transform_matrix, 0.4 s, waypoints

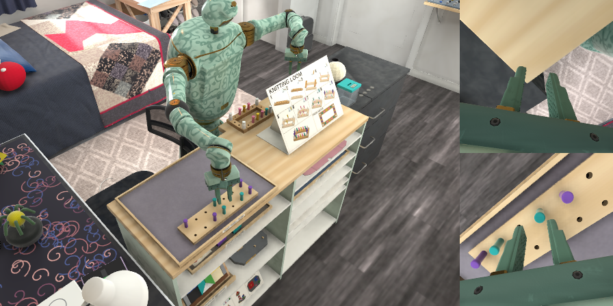R 626 -552 86, 12 -6 -99, -52 -86 -1, 29. L 358 331 101, -1 0 -100, -86 -50 0, 28. Base. Camera 1181 -1167 1050, -48 56 -67, 77 64 -2
right matrix: 0.848 -0.516 0.117 0.626 -0.512 -0.856 -0.063 -0.552 0.132 -0.007 -0.991 0.086; gripper: 0.029
left matrix: 0.504 -0.864 -0.005 0.358 -0.864 -0.504 0.004 0.331 -0.006 0.003 -1.000 0.101; gripper: 0.028
base: 0.000 0.000 0.000

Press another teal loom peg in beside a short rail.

right matrix: 0.847 -0.517 0.125 0.633 -0.511 -0.856 -0.074 -0.561 0.145 -0.001 -0.989 0.086
left matrix: 0.504 -0.864 -0.006 0.358 -0.864 -0.504 0.003 0.331 -0.006 0.003 -1.000 0.101
base: 0.000 0.000 0.001
